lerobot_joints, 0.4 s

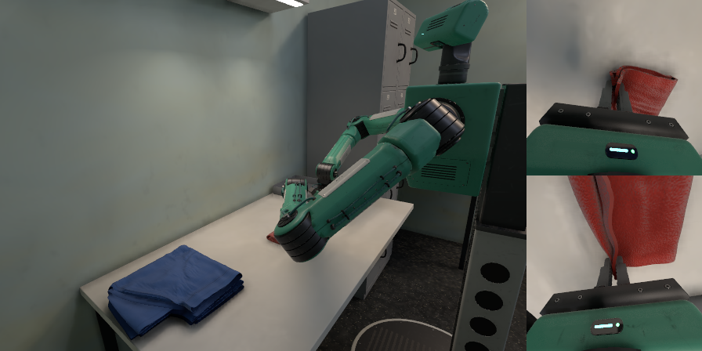R joints 77 23 -112 106 -112 68 3, 468 -48 27, 3 1 -100, 100 -6 3, 9. L joints 42 44 -68 112 53 -88 148, 478 196 27, 4 0 -100, 100 -6 4, 10. Torso joints 711. Base. Camera 0 1029 572, 57 -77 -29, -81 -58 -4
{"right_j1.pos": 77.0, "right_j2.pos": 23.2, "right_j3.pos": -111.8, "right_j4.pos": 106.0, "right_j5.pos": -112.2, "right_j6.pos": 67.9, "right_j7.pos": 3.4, "right_grip.pos": 8, "left_j1.pos": 42.0, "left_j2.pos": 43.8, "left_j3.pos": -68.0, "left_j4.pos": 112.0, "left_j5.pos": 52.6, "left_j6.pos": -88.2, "left_j7.pos": 148.3, "left_grip.pos": 9, "t1.pos": 711.1, "forward.pos": 0.0, "left.pos": 0.0, "turn_left.pos": 0.0}

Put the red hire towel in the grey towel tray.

{"right_j1.pos": 79.2, "right_j2.pos": 23.9, "right_j3.pos": -110.3, "right_j4.pos": 107.7, "right_j5.pos": -109.8, "right_j6.pos": 69.8, "right_j7.pos": 3.0, "right_grip.pos": 4, "left_j1.pos": 43.8, "left_j2.pos": 44.1, "left_j3.pos": -66.4, "left_j4.pos": 113.8, "left_j5.pos": 54.8, "left_j6.pos": -91.2, "left_j7.pos": 148.7, "left_grip.pos": 5, "t1.pos": 711.3, "forward.pos": -0.1, "left.pos": 0.0, "turn_left.pos": 0.0}
